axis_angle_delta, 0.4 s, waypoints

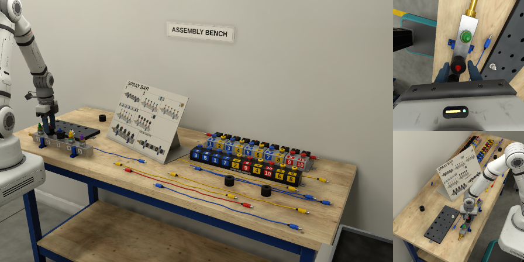R 408 135 91, 0 -1 -100, 95 32 -1, 44. Base. Camera -716 -1198 741, 82 43 -38, 47 -88 1

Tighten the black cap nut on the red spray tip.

position: 0.0 0.0 0.1; rotation: 0.01 0.01 1.00 26.7; gripper: 2.7
base: 0.0 0.0 0.0
